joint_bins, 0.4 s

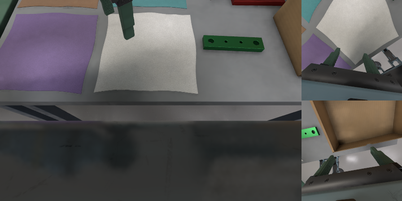R joints 32 110 17 112 115 -97 26, 395 -450 147, 0 0 -100, 0 -100 0, 110. L joints 136 24 -82 104 105 -100 27, 457 65 110, 0 0 -100, -82 -57 0, 70. Torso joints 310. Base. Head 0 69. Camera 200 0 324, 36 0 -93, 0 -100 0

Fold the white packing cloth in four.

128 128 128 128 128 128 128 255 119 139 132 134 119 126 66 142 128 128 128 128 128 128
